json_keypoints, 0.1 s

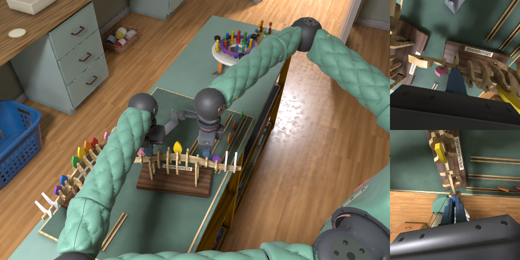R 573 148 205, 1 0 -100, 64 -77 0, 5. L 723 271 160, 0 0 -100, -77 -64 0, 0. Camera 77 653 1069, 50 -46 -73, -67 -74 0
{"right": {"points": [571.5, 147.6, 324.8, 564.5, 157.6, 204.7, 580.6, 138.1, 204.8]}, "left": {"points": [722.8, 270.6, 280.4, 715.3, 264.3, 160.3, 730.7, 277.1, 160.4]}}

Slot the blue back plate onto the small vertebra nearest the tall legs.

{"right": {"points": [571.6, 147.6, 316.5, 566.1, 155.5, 196.4, 579.0, 139.8, 196.5]}, "left": {"points": [722.5, 271.0, 276.9, 714.7, 264.9, 156.9, 730.2, 277.6, 156.9]}}
